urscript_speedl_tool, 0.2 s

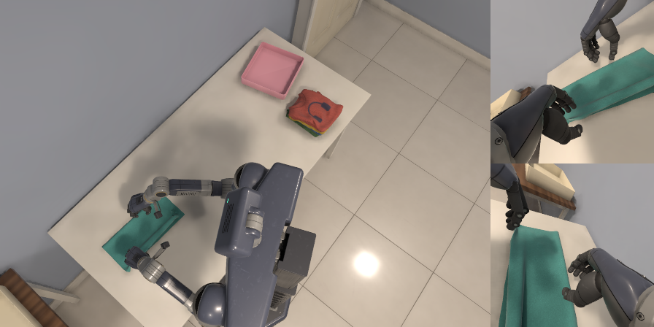R -420 1660 497, -4 100 -6, -98 -5 -21, 32, tips 15 24 124, 21 70 125, 4 70 125, -12 71 122, -27 73 109. L -396 1654 310, -3 100 9, 84 7 -53, 34, tips 15 -22 124, 21 -72 125, 4 -71 126, -13 -72 122, -28 -74 109. Base. Camera 1747, 2 91 41, 100 -2 0

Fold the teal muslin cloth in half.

speedl(in_tool([-0.010, 0.047, 0.014, 0.07, 0.03, -0.50]), a=5) # right
rq_move(171) # right
set_thumb([0.000, 0.000, 0.000]) # right
set_index([0.000, 0.000, 0.000]) # right
set_middle([0.000, 0.000, 0.000]) # right
set_ring([0.000, 0.000, 0.000]) # right
set_little([0.000, 0.000, 0.000]) # right
speedl(in_tool([0.071, -0.015, 0.018, -0.02, -0.01, -0.65]), a=5) # left
rq_move(164) # left
set_thumb([0.000, 0.000, 0.000]) # left
set_index([0.000, 0.000, 0.000]) # left
set_middle([0.000, 0.000, 0.000]) # left
set_ring([0.000, 0.000, 0.000]) # left
set_little([0.000, 0.000, 0.000]) # left
set_base([0.000, 0.000, 0.00])
